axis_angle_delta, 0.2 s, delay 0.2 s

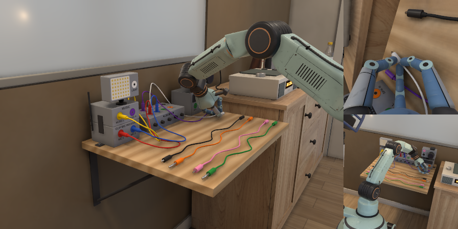R 570 -292 11, -15 -68 -72, 15 71 -69, 8, tips 0 -17 147, 9 2 143, -8 2 143. Base. Camera 17 776 348, 58 -77 -28, -80 -60 0

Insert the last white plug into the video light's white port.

position: 0.1 0.2 1.3; rotation: 0.95 0.28 -0.13 0.1; gripper: 0.0; thumb: 0.0 0.1 0.0; index: -0.5 0.1 -0.2; middle: 0.9 -0.2 -0.5
